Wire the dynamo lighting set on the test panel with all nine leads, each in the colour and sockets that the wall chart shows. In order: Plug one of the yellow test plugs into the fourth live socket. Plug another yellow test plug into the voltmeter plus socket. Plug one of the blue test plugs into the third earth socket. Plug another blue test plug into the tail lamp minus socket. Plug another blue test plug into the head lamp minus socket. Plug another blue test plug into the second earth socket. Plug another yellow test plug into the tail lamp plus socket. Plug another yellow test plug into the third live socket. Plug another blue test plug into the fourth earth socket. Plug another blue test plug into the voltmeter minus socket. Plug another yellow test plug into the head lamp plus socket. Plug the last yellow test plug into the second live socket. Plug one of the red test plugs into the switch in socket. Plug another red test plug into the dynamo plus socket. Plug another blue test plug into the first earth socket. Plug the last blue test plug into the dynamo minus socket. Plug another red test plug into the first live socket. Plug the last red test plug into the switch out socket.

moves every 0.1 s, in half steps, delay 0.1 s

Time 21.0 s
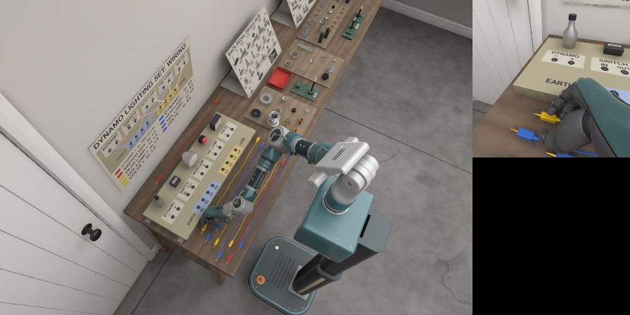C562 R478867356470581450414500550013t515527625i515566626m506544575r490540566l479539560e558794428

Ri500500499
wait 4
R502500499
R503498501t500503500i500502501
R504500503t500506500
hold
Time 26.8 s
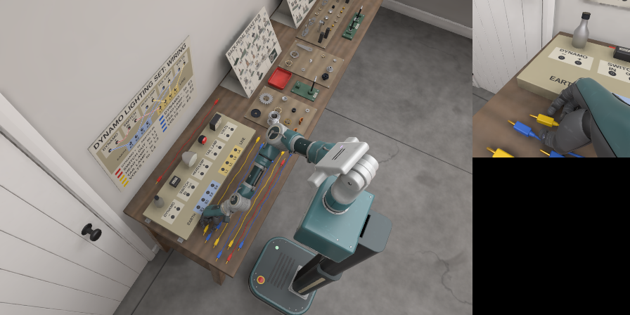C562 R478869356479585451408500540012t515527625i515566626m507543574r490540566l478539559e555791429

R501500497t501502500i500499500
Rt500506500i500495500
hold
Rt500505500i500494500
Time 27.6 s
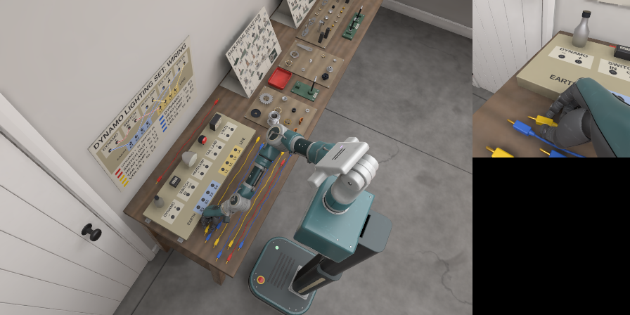C562 R479869356479585451408500540001t515534625i516559626m507543574r490540566l478539559e555791429

Rt501510496i502489496m500500497r500500497l501501498
Ri501491496
Rt500507498i500494498m500500497r500500497l501500497
Rm500500497r500500497l500500498
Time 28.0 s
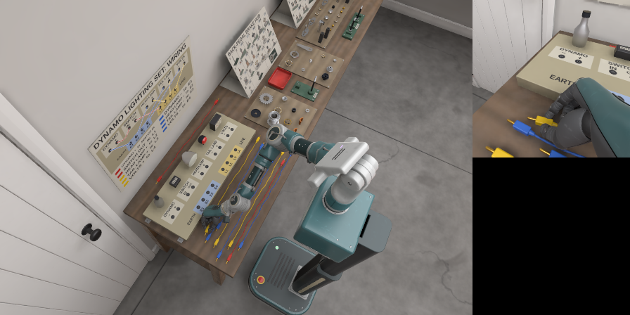C562 R478869356479585451408500540000t515535624i516557626m507543572r490540564l479540558e556791428

Ri501494498m500500497r500500497l500500498
Rt501506498m500500497r500500497l500500498
hold
Rm500500497r500501498l500501498
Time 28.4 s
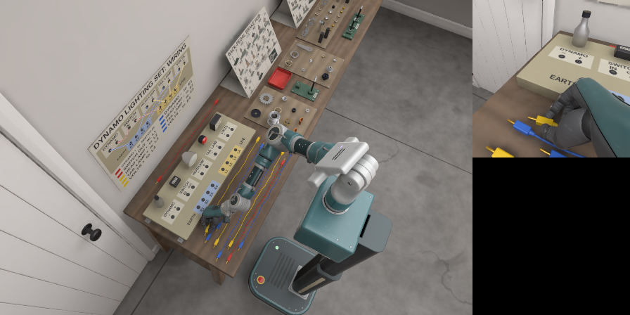C562 R479869356479585451408500540001t515535624i516558625m507544568r490540561l479540555e556791428

hold
hold
R504486503503500501500m500501499r500501499
R505464509505500502500e497474520
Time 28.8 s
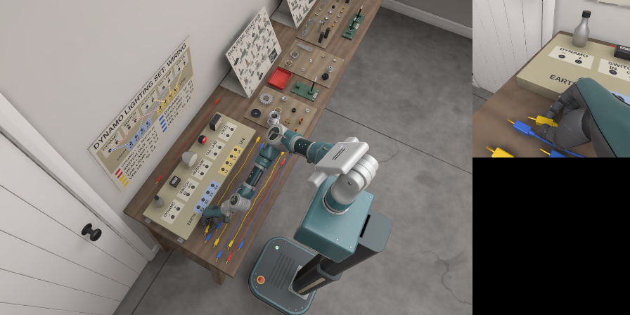C562 R479869356479585451408500540001t515535624i516558625m507544565r490541559l478541553e556791428

R511432524517496509500e499452535
R517406539529490516500e507436549
R525394557540484523500t501507498e519426558
R533398575549484526500t501508498i501492498e531424560
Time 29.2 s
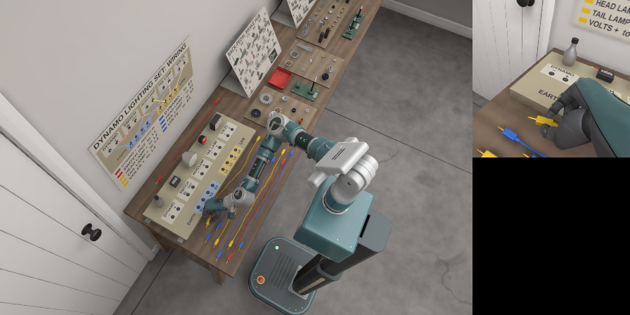C562 R481854363474589463407487534001t515535624i516558625m507545565r490542558l478541553e556782435

R537408591553484525500t501510497i501491497m500500499r499501499l500501499e547426559
R541420598555486524500t502511497i502489496r499501498e559430556
R543434606556486522500t502512496i502488495m500500498l500501498e572436551
R545446613557486521500t502514495i502487495e585444546
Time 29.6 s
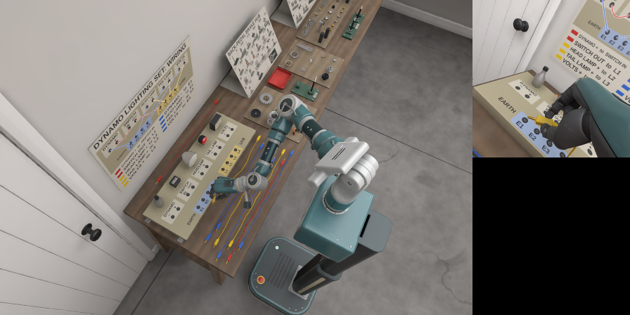C562 R488836384460592494409461514001t516535624i516557625m507545564r490543557l478542552e565767447

R545458617558488518500e606462542
R547470618559488515500e621478533
R549482621559488511500e626486521
R549494624560488505500
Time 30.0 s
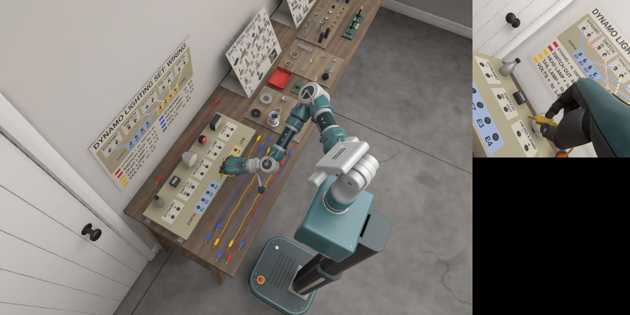C562 R497827410449582526414450487000t516536624i516557625m507545563r490543556l478542551e586759456

R546512623560486496500e603484504
R543526622559484490500t501512496
R541546615556482485500t501509497i502490497r500501499
R539564602551478481500t500507498i501493498e538502495
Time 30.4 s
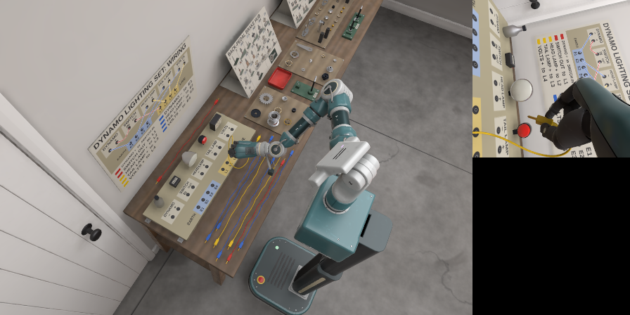C562 R507830437446566552416464459000t516536624i516557625m507545563r490543556l478542551e607756457

R529576576546478479500t500506498i501494498m500500501r500500501l501500501e511516496
R520580548538478479500l501499501
R510568522525484484500t501507498i501493497
R504548507513492490500i501493498
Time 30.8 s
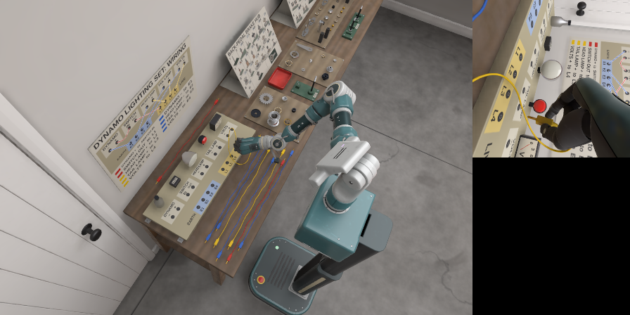C562 R512845452446557562421492439001t515535624i516558625m507545564r490543557l478541552e610758456

R502524499t501506499i501494499
Rm500500501
R501498497500500500500i501494498l500500501
R500498496r500500501
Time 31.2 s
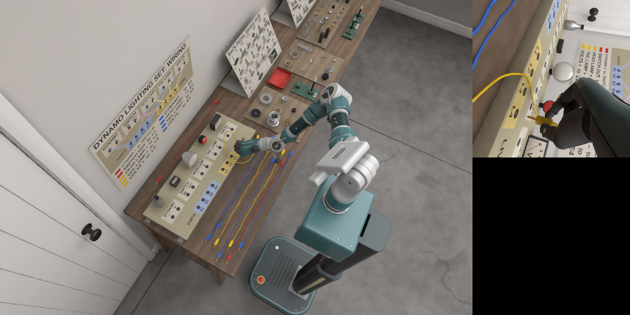C562 R512850453446556563422495437001t516535624i516558626m507545564r490543557l479541552e607760456

hold
hold
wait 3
R502504495
R504510495502500499500
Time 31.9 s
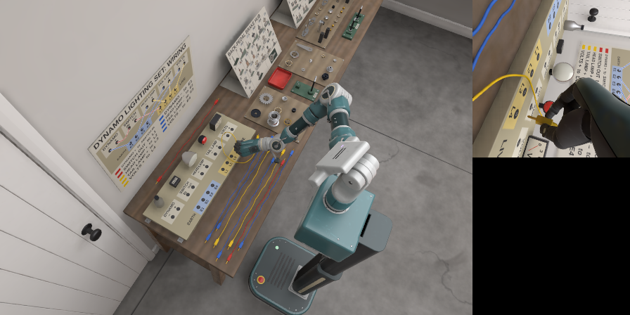C562 R512850453446556563422495437001t516535624i516558625m507545565r490543558l478541553e607760456

R504514495501500497500
R504516495
R504514495
R503510498
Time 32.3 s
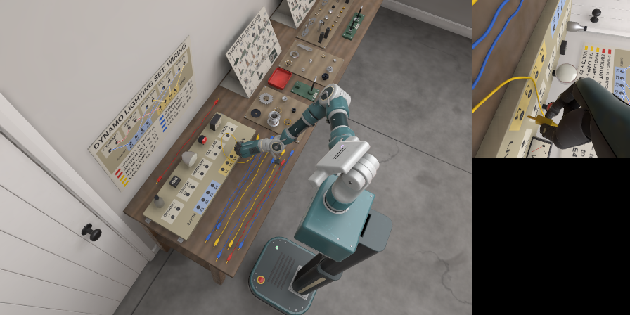C562 R513853453447556563422496437001t516535624i516558625m507545565r490543558l478541553e606762456

R501508497
R500506496
R500506496
R501504497
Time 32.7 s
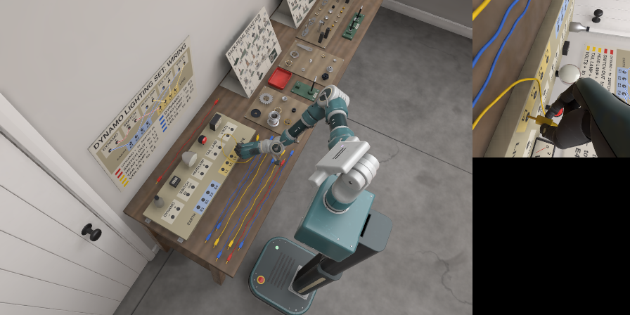C562 R513855453447556563422497437001t516535624i516558625m507545565r490543558l478541553e605763456

hold
hold
hold
hold
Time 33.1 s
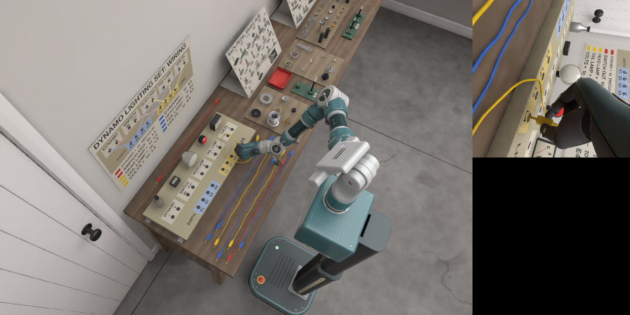C562 R513856453447556563422496437001t515535624i516558625m507545565r490543558l478541553e605764456

R502500499
hold
hold
Rt501508498i501493498
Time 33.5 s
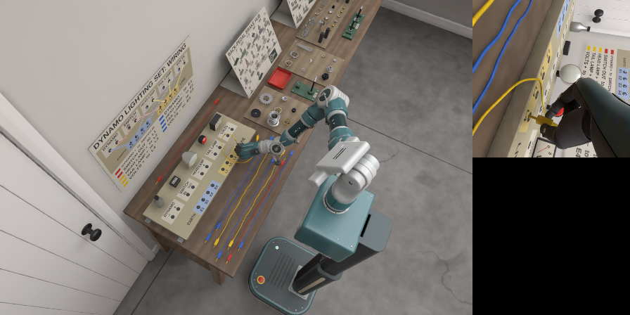C562 R513856453447556563422496437001t515535624i516558625m507545565r490543558l478541553e605764456

Rt501509497i501491497m500500499r500500499l500500499
Rt502513495i502487495
R501502497t503522491i504478490
R502504499t505532484i507468483
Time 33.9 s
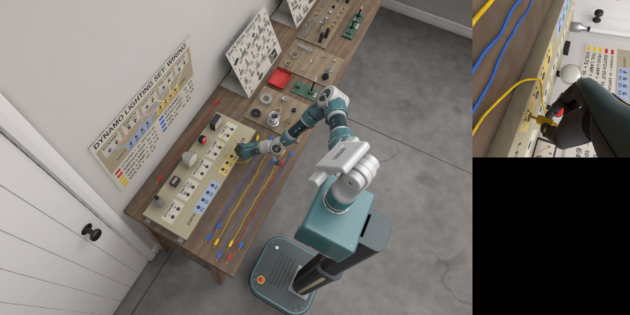C562 R513856453447556563422496437000t516536624i516557625m507545564r490542557l478541552e605764456

R503508498t504532484r500500499
R504514500i506468482m500500499
R504520500t505531485r500501499e488504500
R508524502l500501499
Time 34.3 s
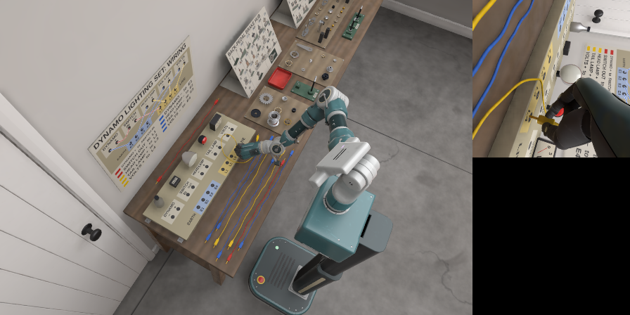C562 R513857453446555563422496437000t514538623i516558625m507545563r490542557l478541552e605764456

R509528504
R510532506500500496500t510530485
R505520504
R503512501t519530486i506470484l501500500
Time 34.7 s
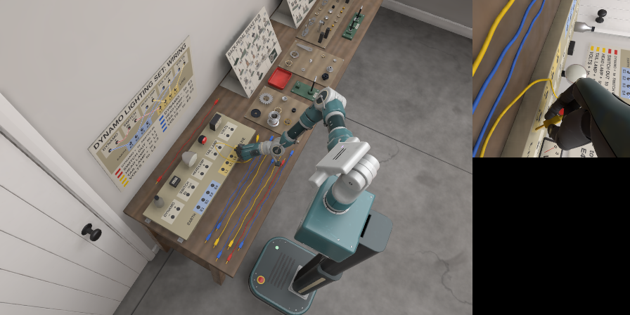C562 R514861454447556563422497437000t503539621i517554624m507545563r490543556l478542551e603766455

R504506495t522530486i505474485
R505502493t516523492i504479490m500500499r500500499
R506500494t516516496i502487494m500501499l500500499
R504500495t515513498i501490496
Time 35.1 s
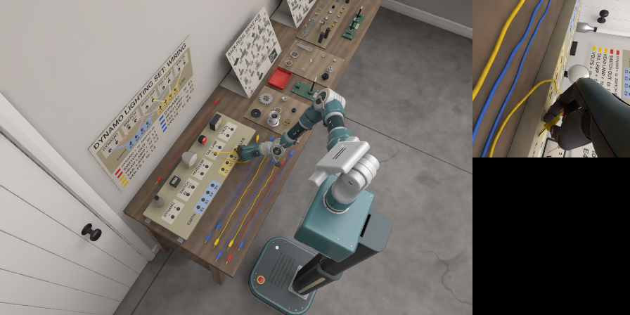C562 R515863454447556563422497437000t500540621i518550623m507545562r490543556l478542551e602767455

Rt515515497i501488495
Rt515519494i501484492l500500501
Rt517523492i503480490
Rt517526490i504477488
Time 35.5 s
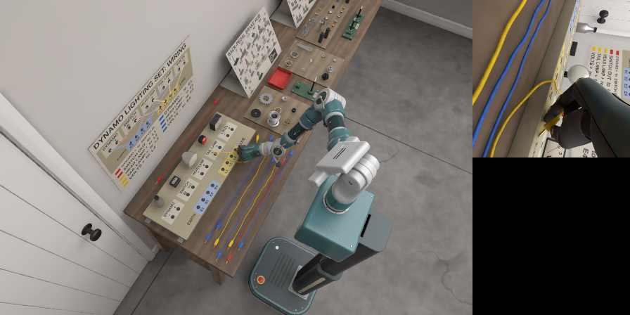C562 R515863454447556563422497437000t500540621i517551624m507546562r490543555l478542550e603767455

Rt517524491i504480489m500499501
R501498497t517514496i502490494m499499504r500499502l501499502
R502496499t514497502i499507501m499499506r500497505l501499503
Rt514485505i497523505m500498508r500499507l501498507
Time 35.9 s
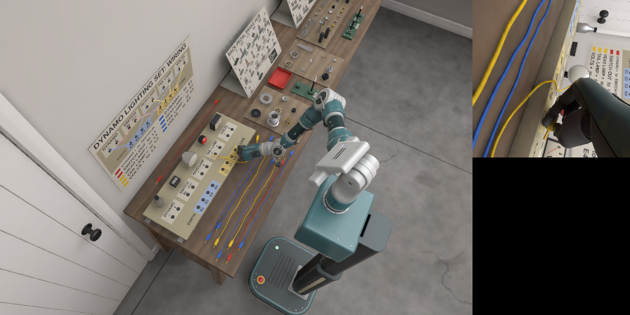C562 R515863454447556563422497437000t498546619i519542619m506545565r490542557l478541552e603767455

R500496496t515480506i495525506m500500506r500499508l501498506
R504492491t514483503i496518502m500500506
R508484486t505494501i498505500m500500502r500499503l500499502
R514474481t501500500i500499500m500500502
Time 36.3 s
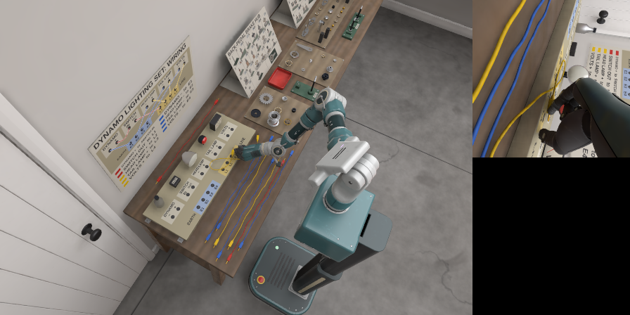C562 R516862453447556563422497437016t516525625i515569626m506544573r490541565l479539558e603766455

R515464478m500500501l500500501
R514452481
R510446485
R506454490
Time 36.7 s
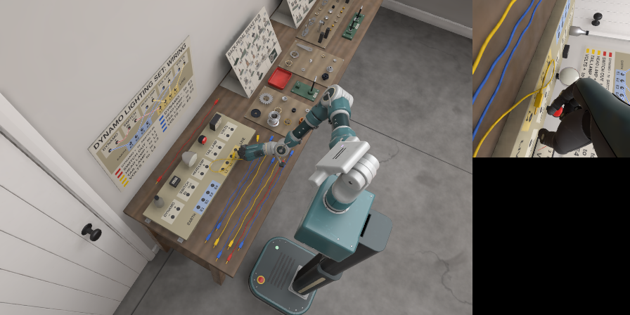C562 R518854450447556563422497437013t515527625i515567626m506544574r490540566l478539560e609762456

R502466495
hold
hold
R501498497
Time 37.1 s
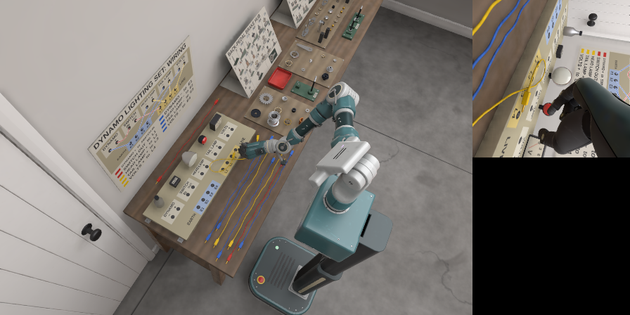C562 R519848449447556563422497437013t515527625i515567626m506544574r490540566l478539560e613759456

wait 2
R501496497
R501492497501496497500
R502484499504484491500
R503478501507472484500
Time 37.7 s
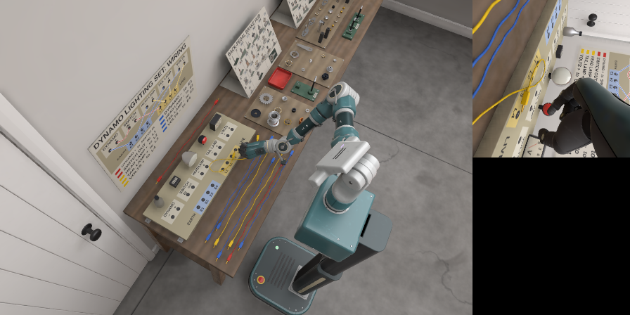C562 R519848449446557563423498436013t515527625i515567626m506544574r490540566l478539560e614758456

R500474500511458478500
R497472499514450472500
R491474500516448468500
R486478496517448465500e502504499
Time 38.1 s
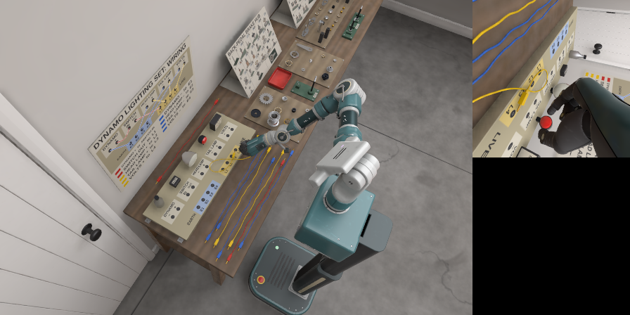C562 R519843449439561551444512418013t515527625i515567626m506544574r490540566l478539560e619753456

R481484490519448464500e475506505
R478492489519448464500
R474500490519450464500
R474506490520452461500
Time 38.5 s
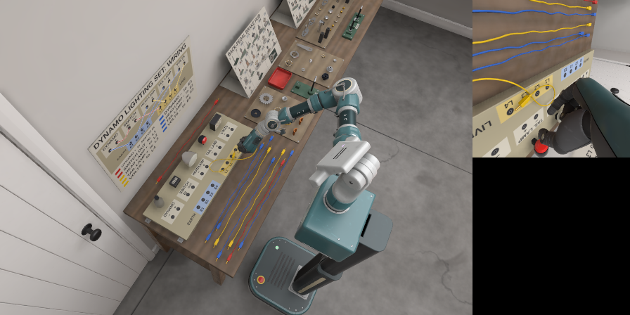C562 R515840448438570537483534407013t515527625i515567626m506544574r490540566l478539560e614753456

R475508489521452461500
R478510489522454458500
R479512491524456457500
R479514491524458457500
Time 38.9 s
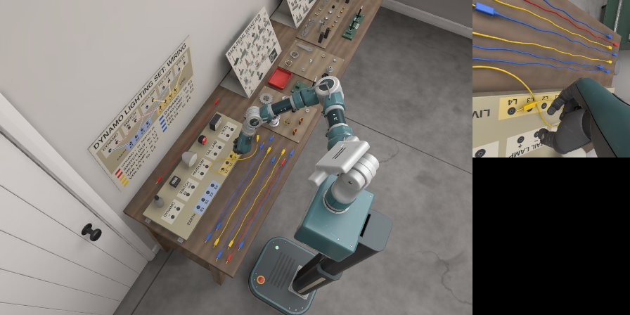C562 R510843446448581528526546415013t515527625i515567626m506544574r490540566l478539560e597753458

R482518492524460457500
R483520491525462454500
R486520492526464451500
R488522491527468450500e379510448
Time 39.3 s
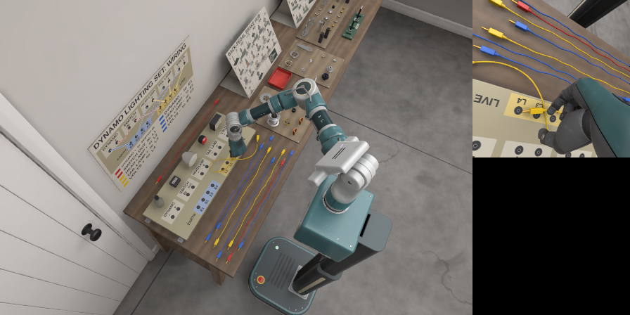C562 R506847445466589529563545436013t515527625i515567626m506544574r490540566l478539560e574753454

R493526492528470448500
R493524492528474448500
R496524493525480447500
R498522492525484450500
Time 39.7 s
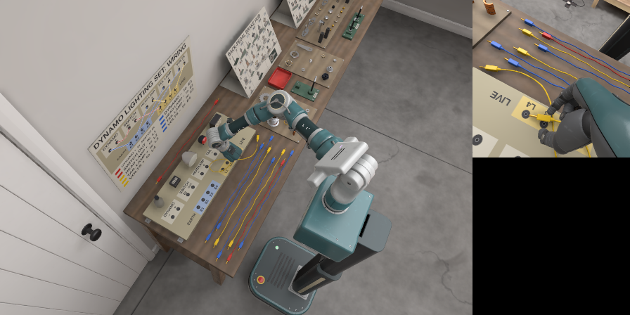C562 R505852445492590542588526460013t515527625i515567626m506544574r490540566l478539560e550757442

R498518492521488456500
R499514494516492468500
R502510495509498483500
R503506498503500494500
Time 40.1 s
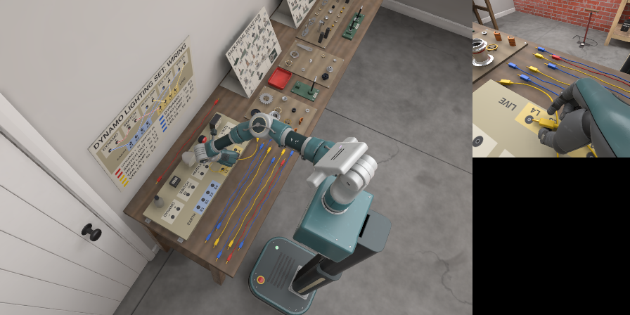C562 R505856445514583555596502471013t515527625i515567626m506544574r490540566l478539560e536768425

hold
hold
hold
R502498495
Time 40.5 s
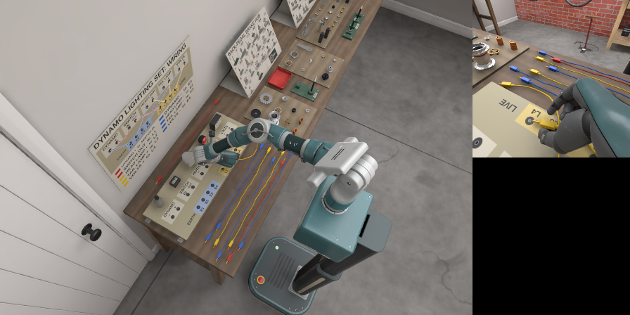C562 R506857445517581556596500471013t515527625i515567626m506544574r490540566l478539560e535770423

hold
hold
R507502496500496500500
R510504494500490500500
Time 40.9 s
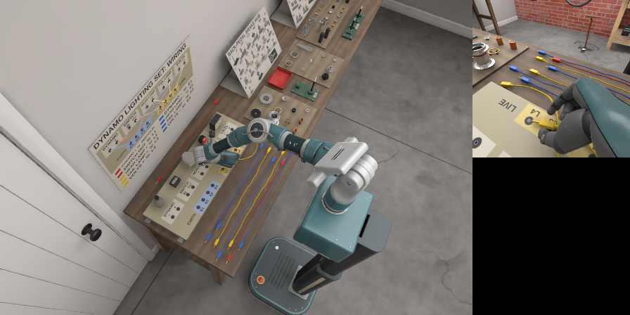C562 R506857445517581556596500471013t515527625i515567626m506544574r490540566l478539560e535770423

R512504493502488499500e511506508
R510504492502490499500e510510506
R508508493
R503510496
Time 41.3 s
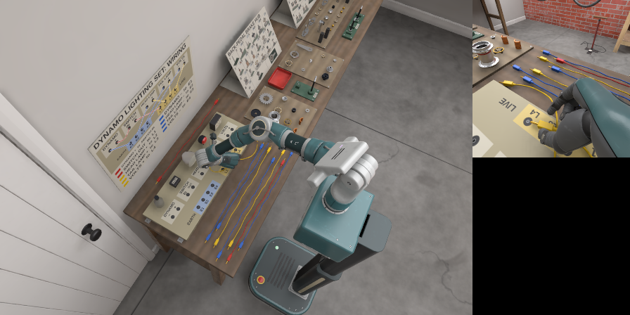C562 R507858444513581557597500478013t515527625i515567626m506544574r490540566l478539560e537770425

R501510497500500500500
R501510497
R501510497
R501510497
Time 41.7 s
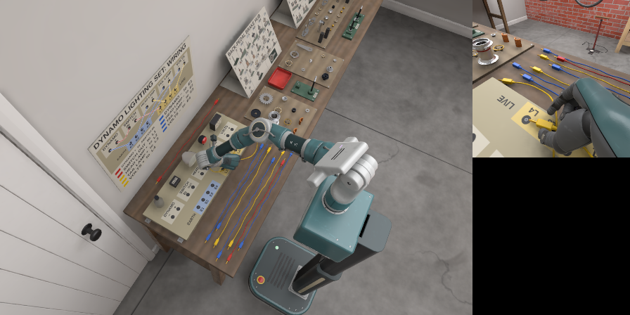C562 R508860444513581557598500478013t515527625i515567626m506544574r490540566l478539560e537772424

R503512496
R503512496
R501510497
R502498499
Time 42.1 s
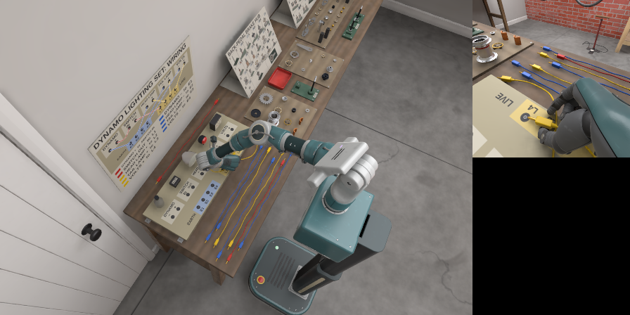C562 R508862444513581557598500478013t516527624i515567626m506544574r490540566l478539560e537774422

Rt498500500i499499499
hold
hold
hold
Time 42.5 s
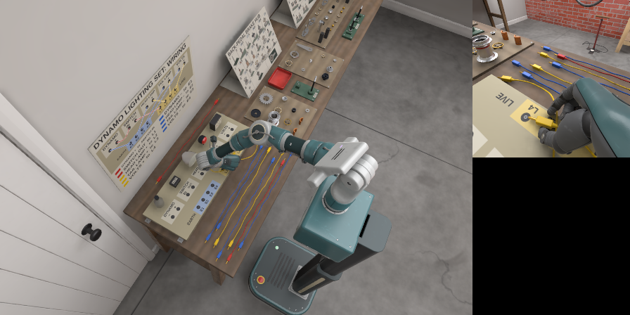C562 R507862444513581557598500479012t516528624i515566625m506544574r490540566l478539560e537773423

hold
Rt499505500i500497501
hold
Rt499505500i500495500
Rt499505500i501493500
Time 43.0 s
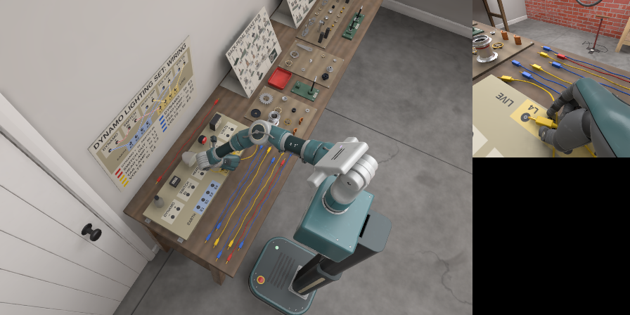C562 R508862444513581557598500478008t516531625i515564626m506544574r490540566l478539560e537773423

Rt499505500i501493500
Rt499500500i501494500
Ri501493499
Rt500507498i501494498
